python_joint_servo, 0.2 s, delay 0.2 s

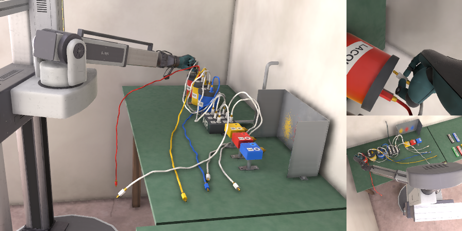R joints -68 75 259 -93 -31 19, 507 775 946, 97 -1 -24, 1 100 0, 0, tips 20 36 106, 19 56 103, 7 32 69, -8 29 64, -17 31 57. Torso joints 696. Base. Camera 611 -1306 1518, -10 92 -38, 99 13 5
arm.servo_j([-1.190, 1.316, 0.259, -1.628, -0.533, 0.334])
arm.gripper.move(0.000)
arm.move_thumb(0.020, 0.036, 0.106)
arm.move_index(0.019, 0.056, 0.103)
arm.move_middle(0.007, 0.032, 0.069)
arm.move_ring(-0.008, 0.029, 0.064)
arm.move_little(-0.017, 0.031, 0.057)
torso.move(0.696)
base.move(0.000, 0.000, 0.000)

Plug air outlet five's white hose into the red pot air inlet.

arm.servo_j([-1.183, 1.339, 0.254, -1.592, -0.525, 0.291])
arm.move_thumb(0.020, 0.044, 0.101)
arm.move_index(0.021, 0.047, 0.097)
arm.move_ring(-0.008, 0.029, 0.063)
arm.move_little(-0.016, 0.031, 0.057)
